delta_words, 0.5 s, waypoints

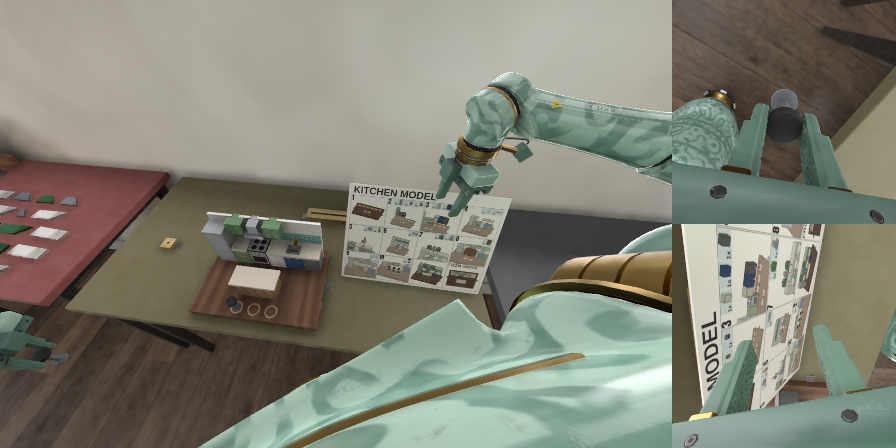R 255 363 364, 0 100 0, 19 0 -98, 48. L -653 567 91, 0 100 0, -20 0 98, 27. Base. Head -26 50. Camera 668, 0 77 64, 100 0 0

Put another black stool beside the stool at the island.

R left 1 tipaway 0 L left 1 down 1 tipaway 0 close 5 B513450597
